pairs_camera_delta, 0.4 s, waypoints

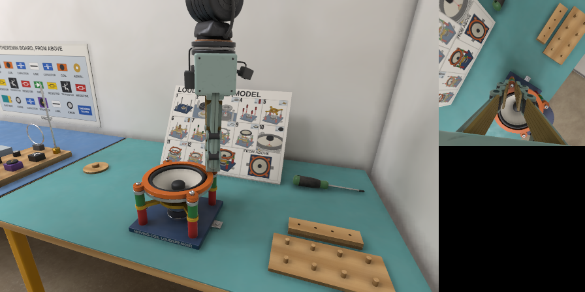R -17 33 576, -2 93 36, 11 36 -93, 18. Camera 375, 2 -93 -36

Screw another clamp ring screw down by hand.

position x=+0 y=+0 z=-1 rotation rx=+0.7 ry=-36.2 rz=-13.9
